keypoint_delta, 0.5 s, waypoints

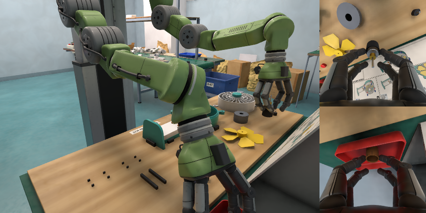R 104 302 227, 27 82 -50, 88 0 47, 27, tips 18 -22 146, 18 21 146, -18 19 145, -18 -18 145. L 376 256 628, 4 98 -18, 98 0 21, 30, tips 19 23 147, 18 -23 147, -18 -19 146, -18 20 146. Base. Camera 351, -1 37 93, 100 2 0

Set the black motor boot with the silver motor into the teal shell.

R500504501495500496507500502t500496500i500504500m500502500r500498500 L501487499484501498513501505t500497499i500502499m500498500r500502500 B500500500
